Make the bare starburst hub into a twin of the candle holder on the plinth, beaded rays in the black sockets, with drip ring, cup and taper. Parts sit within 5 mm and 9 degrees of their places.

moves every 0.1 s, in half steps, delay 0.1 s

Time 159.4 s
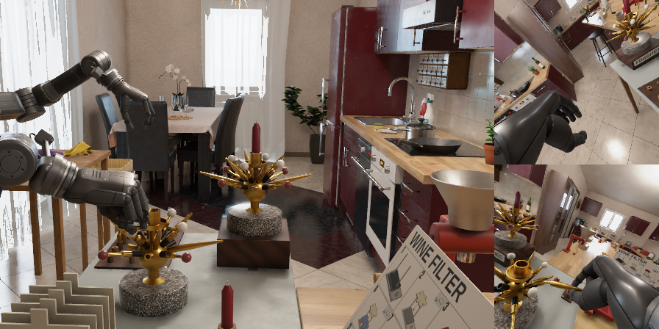C511 R452570455533588533592462508000t515538624i516557625m507544564r490542557l478541552e358587422 L415550645509600501401509492026t515474625i521433625m504433625r488433622l472430609e320538668

R496568500
R498544514
R499526522
R499510517
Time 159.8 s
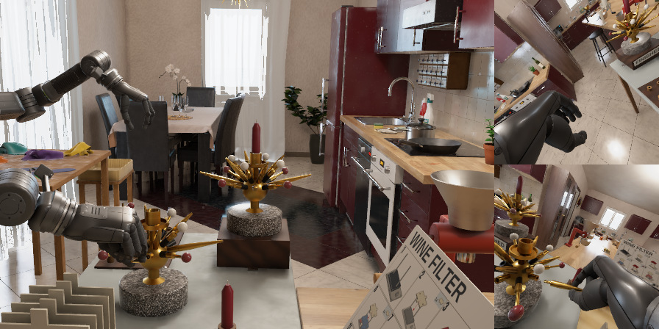C511 R451582456533588533592463508000t515538624i516557625m507544564r490542557l478541552e350593426 L415550645509600501401509492026t515474625i521433625m504433625r488433622l472430609e320538668

hold
hold
R500498500
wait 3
R501500503
hold
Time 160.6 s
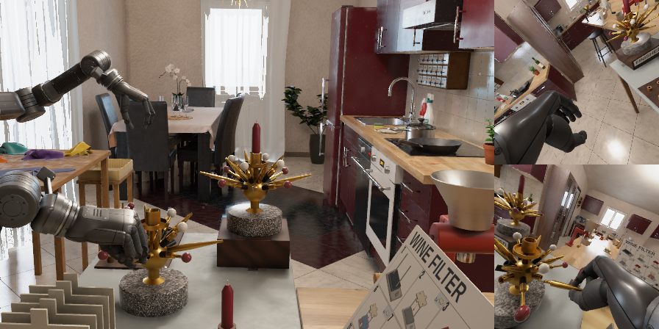C511 R451583457533588533592463508000t515538624i516557625m507544564r490542557l478541552e350594427 L415550645509600501401509492026t515474625i521433625m504433625r488433622l472430609e320538668

Rt502507498r499501499
hold
hold
R500498500504502500500
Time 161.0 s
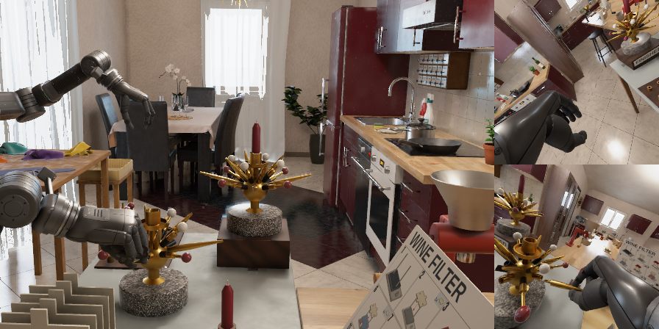C511 R451583458533588533592463508000t516538624i516557625m507544564r490542557l478541552e350594427 L415550645509600501401509492026t515474625i521433625m504433625r488433622l472430609e320538668

R500500500509502500500
R500500500510504498500
R499502502510504498500
R498502505
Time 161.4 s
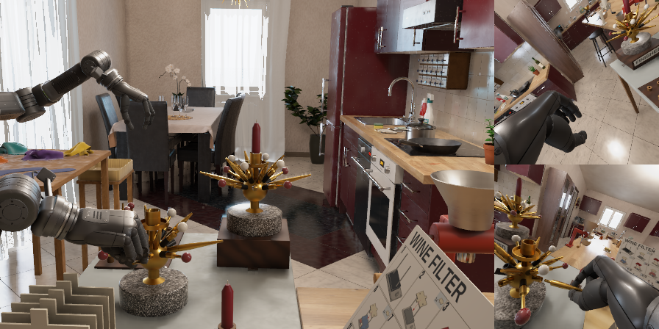C511 R452584458534587537592462505000t516537624i516557625m507544564r490542556l478541552e350596429 L415550645509600501401509492026t515474625i521433625m504433625r488433622l472430609e320538668

R500502511
R501502513
R501502513
R500504515
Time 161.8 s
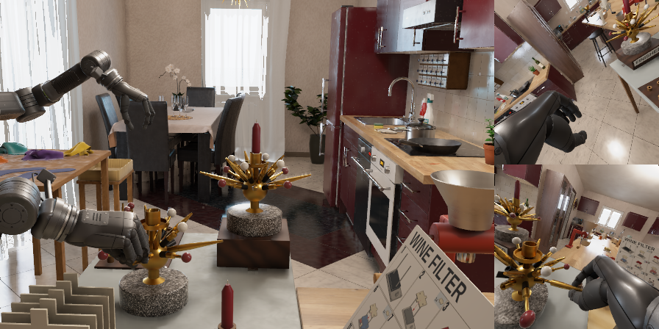C511 R451584460535586538592461503000t516537624i516557625m507544564r490542556l478541552e349597430 L415550645509600501401509492026t515474625i521433625m504433625r488433622l472430609e320538668

R500504520
R502504521
R501502518
hold
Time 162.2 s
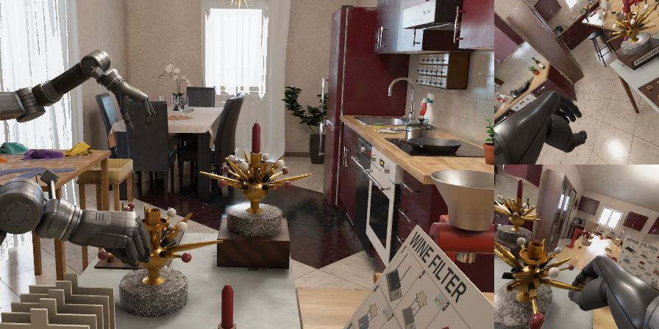C511 R452585463535586538592461503000t516537624i516557625m507544564r490542556l478541552e349598432 L415550645509600501401509492026t515474625i521433625m504433625r488433622l472430609e320538668

hold
hold
Lt500501500i500498500
Lt500509501i501489502m500494501r500505497l500502500
Lt500522502i502477502m501481503r501519485l503514495
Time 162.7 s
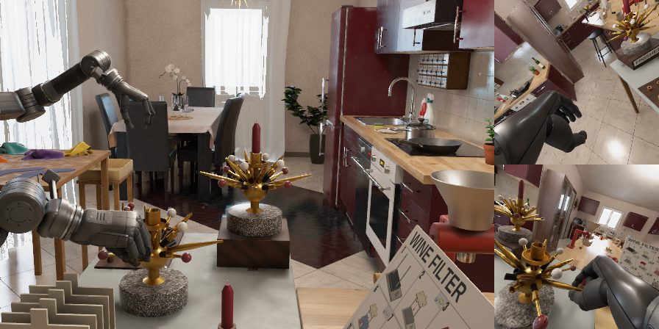C511 R452585464535586538592461503000t515538624i516557625m507544564r490542556l478541552e350598432 L415550645509600501401509492026t515474625i521432625m504433625r488433622l472430609e320538668

Lt500531500i502468499m502473502r502528464l507528479
Lt500529497m502472500r502520455l507528460
Li501486497m502479498r501506464l503513460
Li501494498l500501477
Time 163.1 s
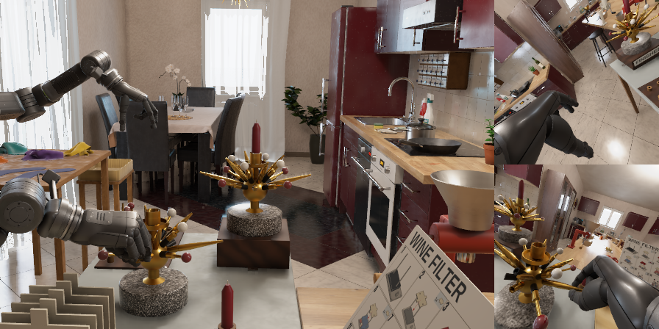C511 R452585464535586538592461503000t515538624i516557625m507544564r490542556l478541552e350598432 L415550645509600501401509492087t515504625i523400626m506405628r490461585l479460586e320538668

Ll499498492
Lm500499499r500500498l500500496
Rt501504499i501496499 Lt500495501i500505500m500505499
Rt501500500i500499500 Lt500489501i500510500m500511499
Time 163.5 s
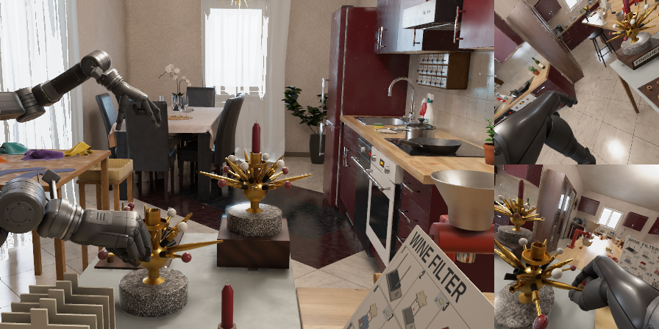C511 R452585464535586538592461503000t515538624i516557625m507544564r490542556l478541552e350598432 L415550645509600501401509492096t515512623i524397625m507394626r490460567l478461562e320538668

Rt500499500i500501500 Lt500488501i500509500m500512500
Rt500498500i500502500 Lt500487500i500506498m500513500
Rt500498500 Lt500488500i500507499m500513500
Rt500497500i499503500 Lt500487500i500511500m500512500
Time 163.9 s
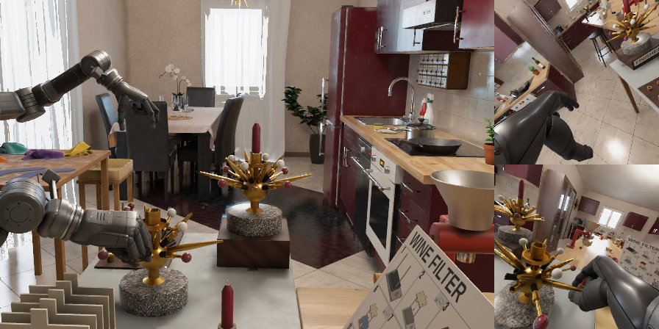C511 R452585465535586538592461503001t515536624i516559625m507544564r490542556l478541552e350598432 L415550645509600501401509492076t515498624i524408626m507408625r490460566l478461560e320538668

R497492497t500495500i499504500m500499503r500499502l500499502 Lt500487500i500512500m500512500
R492478490m500497504r500498506l500500503 Lt500489500i500512500m500512500
R485458484499500502500m500500506l501498505 Lt500491500i500512500m500512500
R479440484501498503500i500501500m500500505l500500503 Lt500492500i500507500m500505500
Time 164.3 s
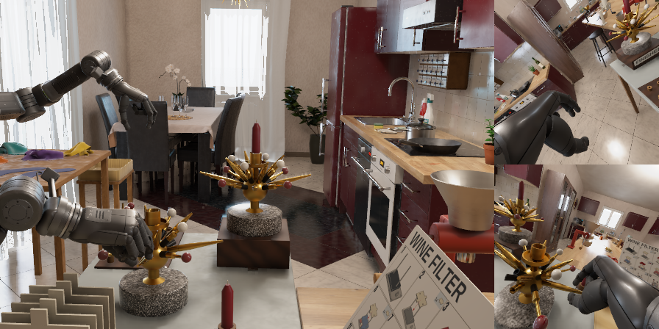C511 R451584464535586538592461503007t515531624i515562625m507543567r490541559l478541553e350598431 L415550645509600501401509492045t515483624i524422625m507424625r490460566l478461560e320538668

R476420494501496507500i500501500r500500502l500500502 Lt500498500i500505500m500504500
R476406509502492514500m499500502r500500502l500500502 Lt500497500i500503500
R479396528502488521500m499500502
R482398545503484528500m500500502r500500502 Lt501490498i500505499m500505499r500499498l501499498
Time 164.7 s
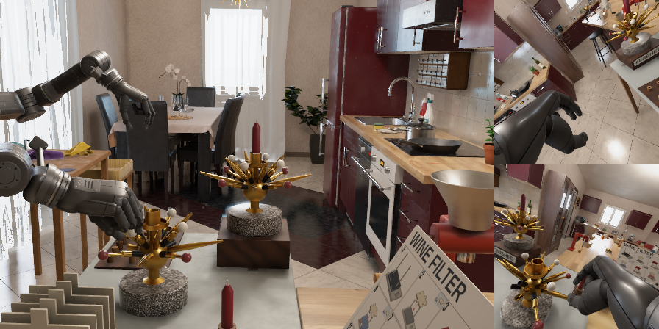C511 R446569463529587540594466505008t515530624i515564625m507543572r490540563l478540557e356590424 L415550645509600501401509492031t515477624i524431625m507431625r490460566l478461560e320538668

R484406561501482531500m500501502r500500502l501500501e594390466 Lt500498500i500501500m500501500r500500499l501500500
R485414572500480533500e590382475 Lt500501500m500499500
R484424579499482532500e584384489 Lr500500501
R485436581498484530500l500499501 Li500499500
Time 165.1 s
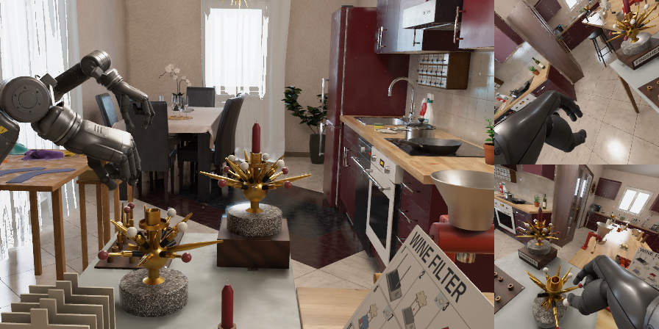C511 R442551474506590542598485516009t515530624i515564625m506543574r490540566l479540559e374569417 L415550645509600501401509492025t515473624i524433625m507433625r490460565l479461559e320538668

R487446588496486524500
R485456601494486519500e589450560
R484464609490486517500e580440560
R481476614489486515500e571440563
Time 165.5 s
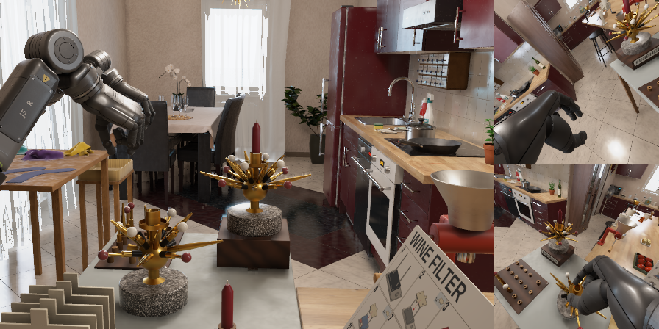C511 R438540491485591539596504526009t515530624i515564625m506544574r490540566l478539560e391553423 L415550645509600501401509492027t515474624i524432625m507432625r490460566l479461560e320538668

R479490615487488509500e563446566
R477506615485490504500e555452569
R476518612482492501500e548454570
R476530608479492497500e544468577
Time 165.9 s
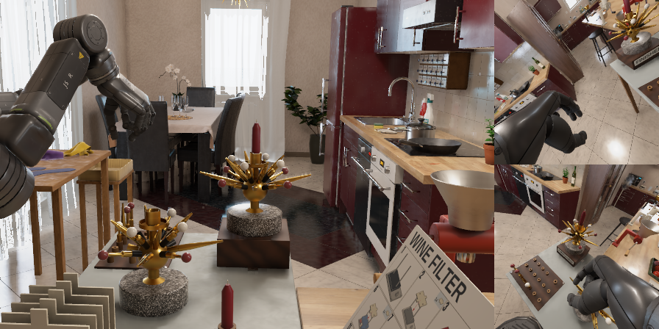C511 R434538514475593528593515533009t515530624i515564625m506544574r490540566l478539560e404542437 L415551645509600501401509492027t515474624i524432625m507432625r490460566l479461560e320538668

R475542605477492492500e538468576
R473556600474494488500e534472581
R473560595472496483500e529472586
R472568586471496481500e524470588
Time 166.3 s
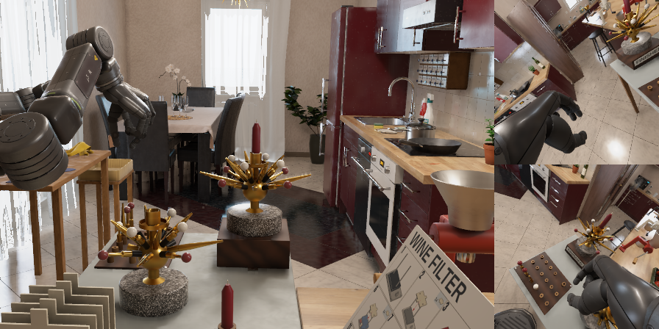C511 R430546535478597511592517535009t515530624i515564625m506544574r490540566l478539560e412535452 L415550645509600501401509492027t515474624i524432625m507432625r490460566l479461560e320538668

R474570578470496478500e520480588
R476572568471496476500e514472592
R476576564471496476500e508476594
R476580557472496474500e501474599
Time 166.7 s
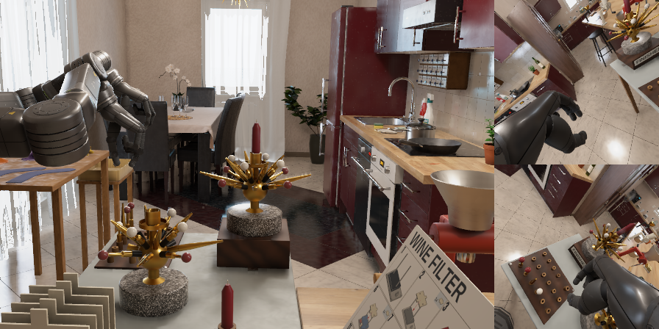C511 R425561551492599490593511535009t515530624i515564625m506544574r490540566l478539560e417530471 L415551645509600501401509492027t515474624i524432625m507432625r490460566l479461560e320538668

R475588555476498476500e497490599
R478590549480498480500e494508592
R479588541487498485500
R485576528493498492500
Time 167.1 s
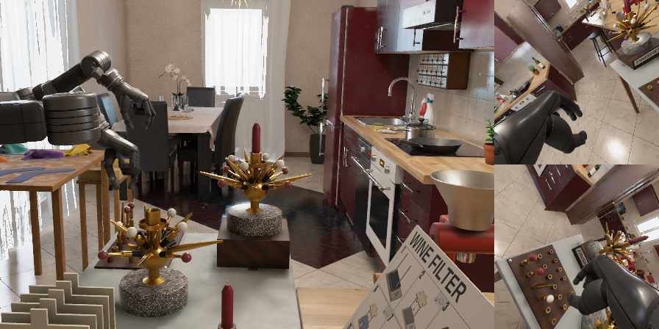C511 R422579562508596472593502535009t515530624i515564625m506544574r490540566l478539560e416527490 L415551645509600501401509492027t515474624i524432625m507432625r490460566l479461560e320538668

R491564516497500497500
R496550505499500497500
R496534500
R496516498
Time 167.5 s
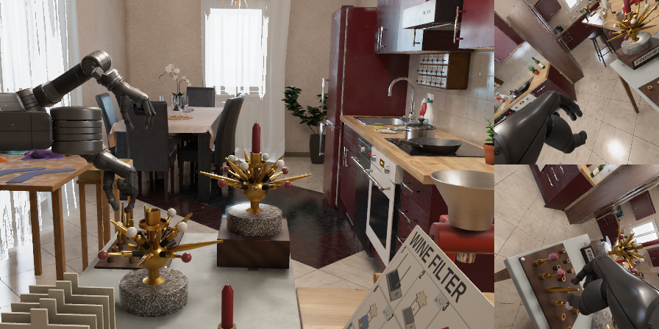C511 R420592567512594468593500536009t515530624i515564625m506544574r490540566l478539560e415535498 L415550645509600501401509492027t515474624i524432625m507432625r490460566l479461560e321539668

hold
hold
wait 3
R498498495 L498496495
hold
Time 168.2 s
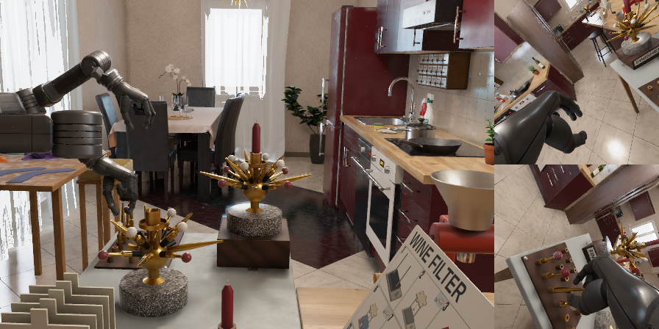C511 R420595567513594468593500536009t515530624i515564625m506544574r490540566l478539560e415536498 L415550645509600501401509492027t515474624i524432625m507432625r490460566l479461560e321539668

hold
hold
R500498496t500504500i500496500
R499498493499502502500t500505500i500495500
Rt500505500i500495500
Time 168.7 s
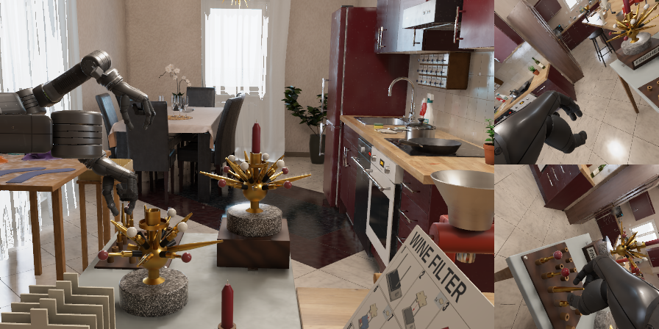C511 R420595566513594468593500536008t515531624i515563626m506544574r490540566l478539560e415536498 L415550645509600501401509492027t515474624i524432625m507432625r490460566l479461560e321539668

Rt500504500i501494500
Rt500504500i501495500
Rt500504500i501494500
Rt500501499i500497499
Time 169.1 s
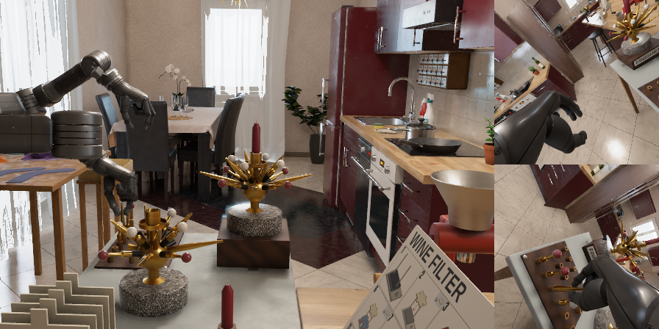C511 R420595566512594468594501535000t515536625i516557626m506544574r490540566l478539560e415536498 L415550645509600501401509492027t515474624i524432625m507432625r490460566l479461560e321539668

Rt501505498i501493497m500500499r500500499l501500499
Rt501508497i501492496m500500497r500500497l501500497
Ri501493497
Rt501509498i501493498m500500497r500500497l501500497
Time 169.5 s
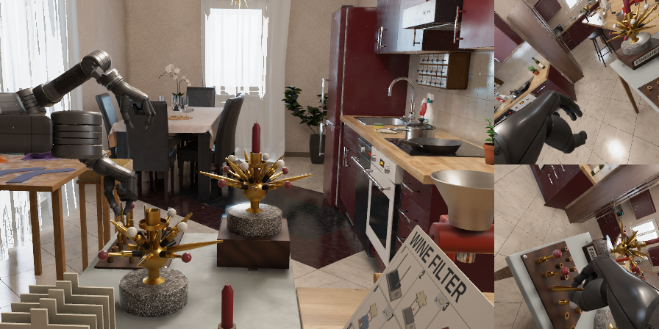C511 R420595566512594468594501535000t515537624i516555625m506544573r490540565l479539558e415536498 L415550645509600501401509492027t515474624i524432625m507432625r490460566l479461560e321539668

R499494497m500500497r500500497
R499482497t500505499i501495499m500500497l500500498
R499468497t500504499i501495499m500500497r500501498l500501498
R501446498e500466500
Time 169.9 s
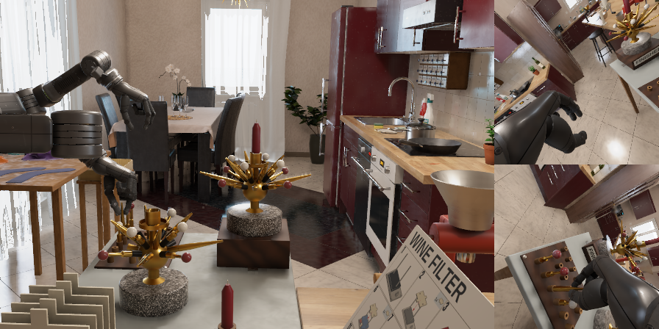C511 R420594566512594468594501535000t515537624i516556626m506544569r490540561l479539555e415536498 L415550645509600501401509492027t515474624i524432625m507432625r490460566l479461560e321539668

R504430495l500501500e501456494
R515416491505500498500e502454481 Le497494501
R525416487511498496500e503460469 L499498497
R532426484520496494500e507472446 Le500506500
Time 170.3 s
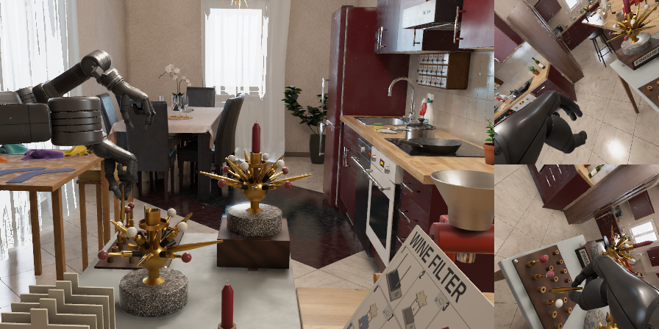C511 R421581566512594469594500535000t515537625i516556626m506544567r490541560l478540554e415528496 L415550645509600501401509492027t515474624i524432625m507432625r490460566l479461560e320537668

R531436479530494492500e506484433
R529456476535494490500e506498419
R523464478538494489500
R521468479539496487500
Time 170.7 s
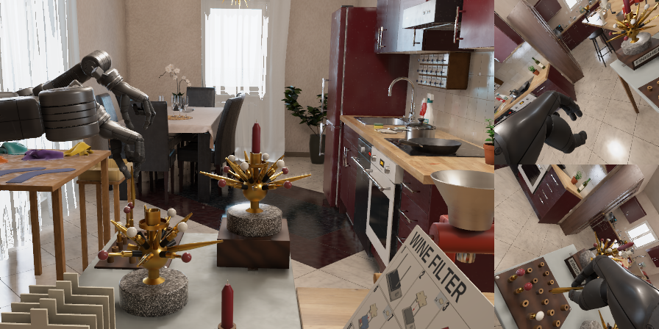C511 R428569563518597487592488537000t515537625i516556626m506544567r490541560l478540554e417524483 L415550645509600501401509492027t515474624i524432625m507432625r490460566l479461560e321539668

R519470478539496487500
R517478477537494486500
R518480475537494486500i501495498
R517482472537496486500t501505498
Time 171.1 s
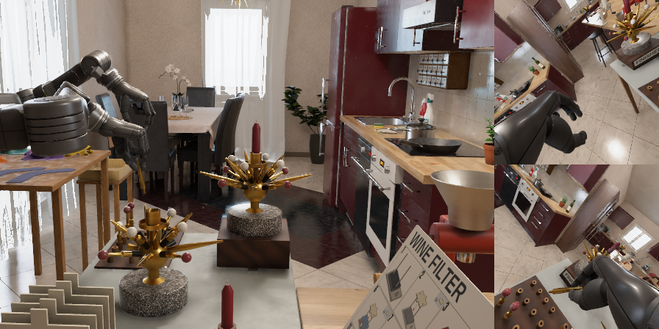C511 R432563560527595514589470535000t515537625i516556626m506544567r490541560l478540554e416528467 L415550645509600501401509492027t515474624i524432625m507432625r490460566l479461560e321539668

R518482469537496486500e480532423
R517482466536496483500i500494498e475532423
R517484462537496482500r500501499
R515490456535496481500l500500499
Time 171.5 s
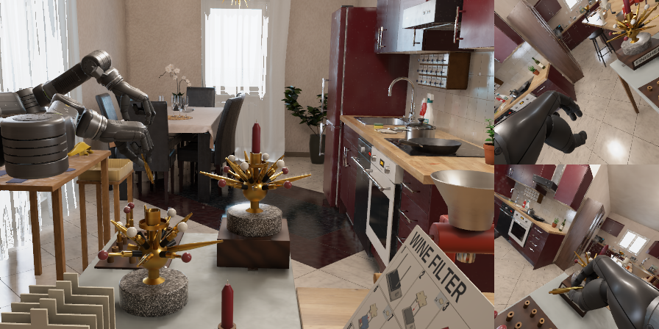C511 R437559555536586538584453528000t515537624i516556626m506544567r490541560l478540554e412535452 L415550645509600501401509492027t515474624i524432625m507432625r490460566l479461560e320538668

R515490452535498481500i501494498
R512494444533498480500
R506500437532500477500t501506498m500500499
R499508429528504473500r500500499e438542428
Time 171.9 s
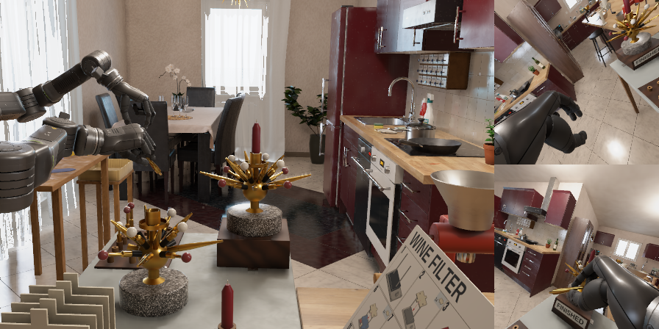C511 R440557547545569557576437516000t515537624i516555626m506544567r490542559l478540554e404544436 L415550645509600501401509492027t515474624i524432625m507432625r490460566l479461560e320538668

R491514423522508470500e436536434
R483522420514512469500t501507498i501493497m500500499l501501499e436532443
R475524423508516468500t501508498i501492497m500501498r500501499e443526452
R472526430498520471500r500501498l500501499e456518467
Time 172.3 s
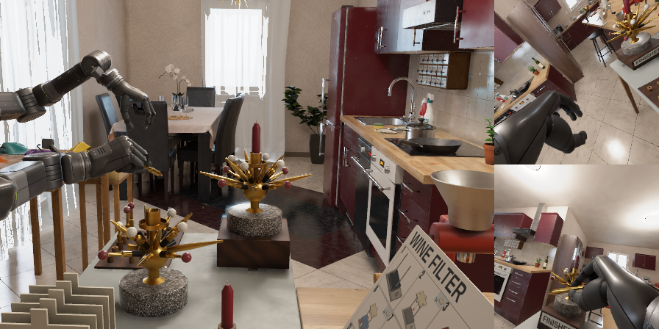C511 R440559532559549564562422502000t515537624i516555625m506544566r490542558l478541553e391552423 L415550645509600501401509492027t515474624i524432625m507432625r490460566l479461560e320538668

R472524439490522474500l500500499
R475524449484524477500m500500499
R476522456480526480500
R475520463479526484500
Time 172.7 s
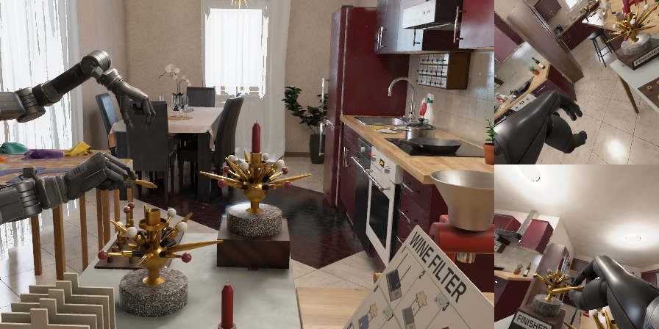C511 R435564519576540552547412499000t515537624i516555625m506545564r490543557l478541552e383555417 L415550645509600501401509492027t515474624i524432625m507432625r490460566l479461560e320538668

R477520468476526485500
R477518472475526487500
R481516474475526487500t501506498i501493498
R482516477476526489500t501504499i501496499m500499501r500500501l500500501
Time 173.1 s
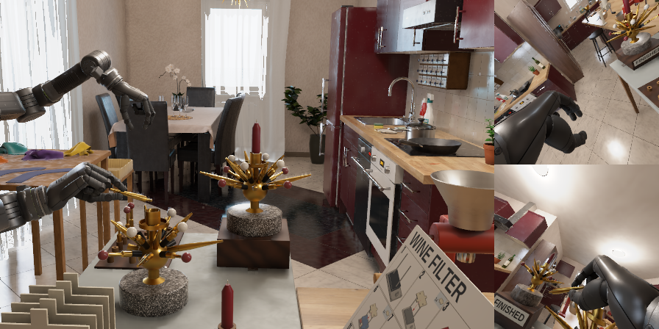C511 R431568512588537531537407506000t515537624i516555625m506545564r490543557l478541552e382559418 L415550645509600501401509492027t515474624i524432625m507432625r490460566l479461560e320538668

R483516479476526489500m500499502r500499502l500499502
R481516478474526488500m500499503r500499502e509526519
R483518479474526488500t501504499r500499502e509524519
R483516479474526488500
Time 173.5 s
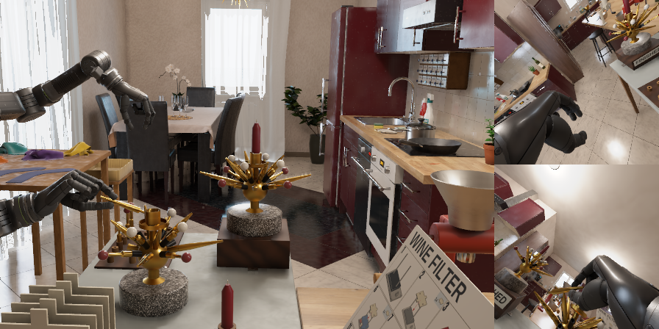C511 R427572506594533508532406515000t515537624i517556626m506544566r490542559l478540553e383565421 L415550645509600501401509492027t515474624i524432625m507432625r490460566l479461560e320538668

R483518479476526489500
R481520478476524489500e492534514
R478522475476524489500e481538509
R475524469474524488500e469538501
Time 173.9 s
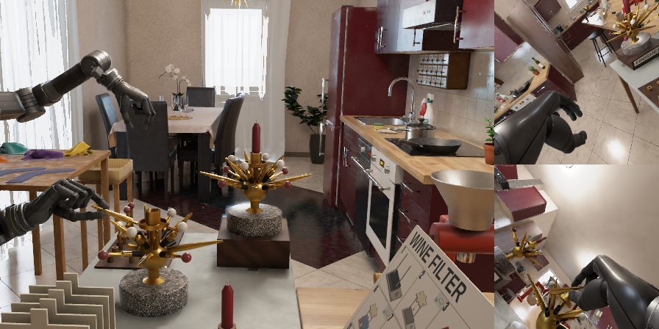C511 R424575501596525486528408526000t515537624i517556626m506544567r490541560l478540554e383570424 L415550645509600501401509492027t515474624i524432625m507432625r490460566l479461560e320538668

R472528465476524489500e462536496
R473528464482518492500e460526491
R477526468489512495500e461518485
R489520475e469508486
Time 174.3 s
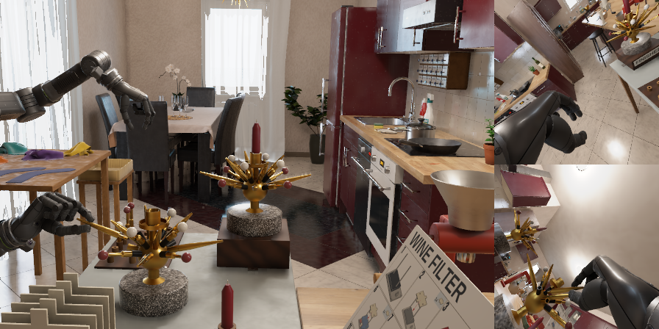C511 R418580494594515468527411537000t515537624i517556626m506544567r490541560l478540554e376577424 L415550645509600501401509492027t515474624i524432625m507432625r490460566l479461560e320538668

R501512487e482504492
R507504494
hold
hold
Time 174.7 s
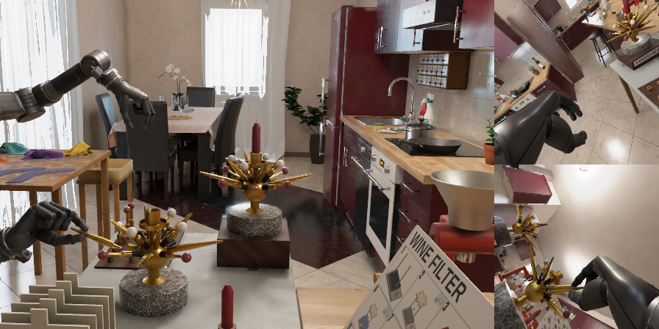C511 R417583491593513466527411538000t515537624i517556626m506544567r490541560l478540554e371578422 L415550645509600501401509492027t515474624i524432625m507432625r490460566l479461560e320538668

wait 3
R500500500
hold
R502500501
R500500500
R500500500
hold
hold
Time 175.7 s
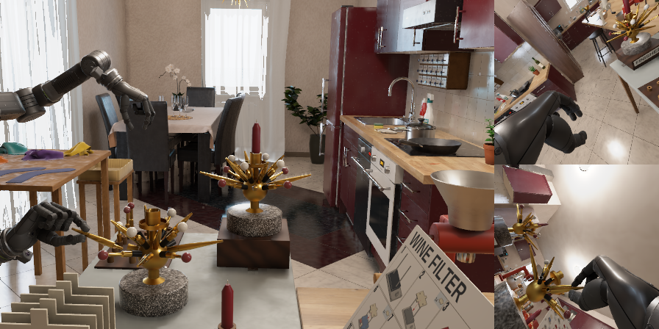C511 R417583491593513466527411538000t515537624i517556626m506544567r490541560l478540554e371578422 L415550645509600501401509492027t515474624i524432625m507432625r490460566l479461560e320538668

R501500498500500496500
R501500498500498491500e490504498
R501500498501496487500
R501500498500496489500e486506496
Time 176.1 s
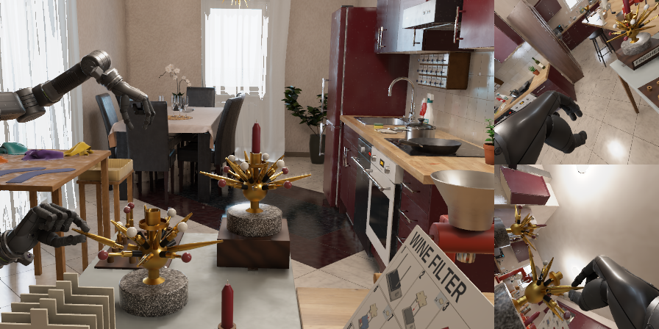C511 R418584491594510467523410538000t515537624i517556626m506544567r490541560l478540554e371579422 L415550645509600501401509492027t515474624i524432625m507432625r490460566l479461560e320538668

R505500498
R508502497
R512502497501500498500
R514504498
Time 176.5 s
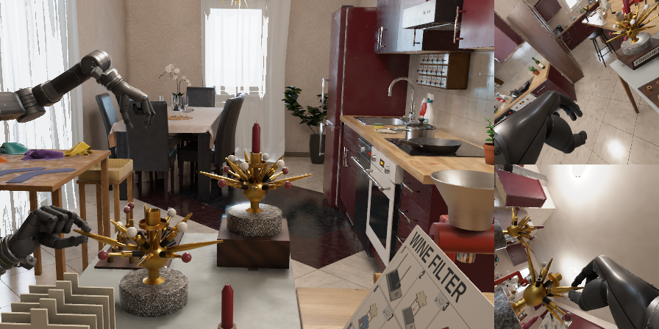C511 R419584491594506468519410538000t515537624i517556626m506544567r490541560l478540554e369579421 L415550645509600501401509492027t515474624i524432625m507432625r490460566l479461560e321538668

R518504499
R520504500
R520504500
R516504498
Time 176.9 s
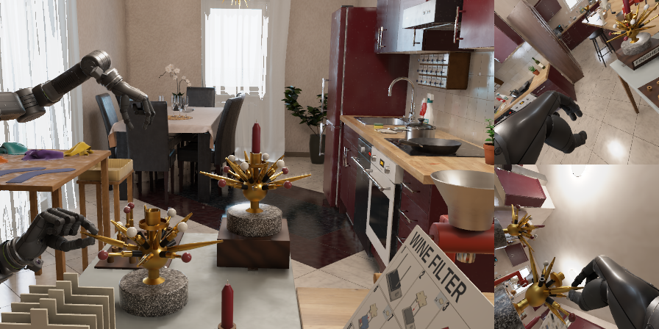C511 R422585491594506468518409538000t515537624i517556626m506544567r490541560l478540554e370579422 L415550645509600501401509492027t515474624i524432625m507432625r490460566l479461560e321538668

R510502498
hold
hold
hold
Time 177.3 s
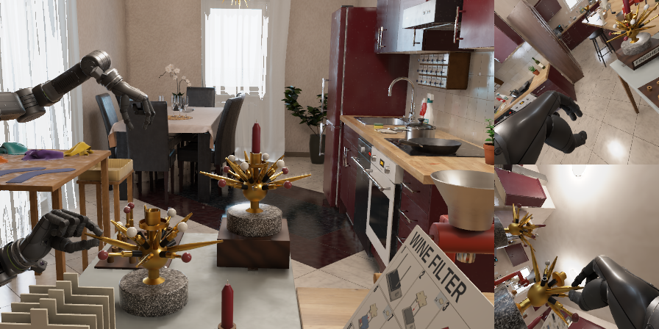C511 R424585491595506468518409538000t515537624i517556626m506544567r490541560l478540554e371579422 L415550645509600501401509492027t515474624i524432625m507432625r490460566l479461560e321538668

Rt501502499i500498499 L505488489
R500498500497500501500t499500500i500499500 L513480475503500499500
Rt500499500i500501500 L523482453511504496500
R501500498502500501500t500498500i500502500 L530490434519508493500
R501500498503500499500t501498500i500502500 L531498426525514487500
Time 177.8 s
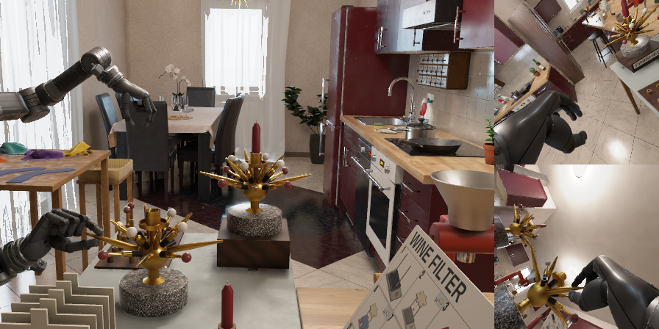C511 R424585491594506468519410539000t515536624i516557626m506544567r490541560l478540554e371579422 L417548641510599503401510493028t515474624i524432625m507432625r490460566l479461560e325538667

R498500499t500497500i499503500 L528504429531516485500
R485498504t500492500i499509500m500500502r500500502l500500502 L522510436533516484500
R473496507m500500505 L518512440533516484500
R472494505m500500505r500500502 L516514441533518484500
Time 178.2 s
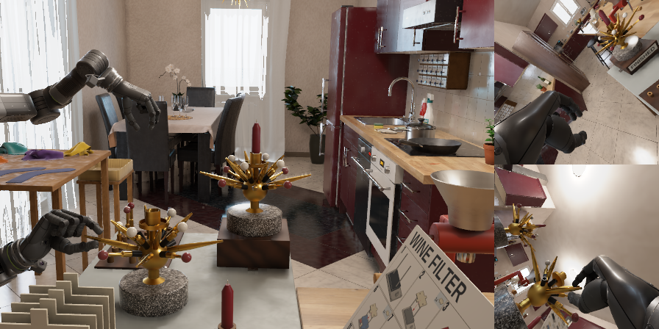C511 R423585491594506468518409538006t515532624i516561626m506544568r490541560l478540554e370580422 L423548627520596522402519506028t515474624i524432625m507432625r490460566l479461560e335539664

R479492497501502503500m500499503r500500502l500500502e485504495 L513516442533518484500
R495486482502508505500m500500502e481500489 L511520441533518486500
R508480467503512508500r500500502e485490484 L509522441533518486500
R523474460503520512500r500500502l501500502e491490487 L509526441534518487500
